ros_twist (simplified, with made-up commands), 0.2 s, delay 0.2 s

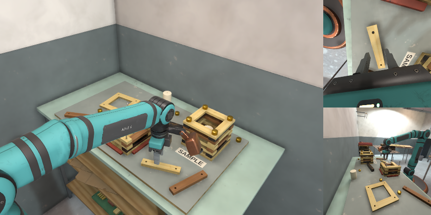R 527 65 74, 0 0 -100, 86 51 0, 41. Base. Camera 43 -439 789, 58 59 -57, 73 -69 2

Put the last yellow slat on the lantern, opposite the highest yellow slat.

twist: {linear: {x: 0.003, y: 0.001, z: -0.065}, angular: {x: 0.00, y: 0.00, z: -0.02}}
gripper: {position: 0.041}
cmd_vel: {linear: {x: 0.000, y: 0.000}, angular: {z: 0.00}}
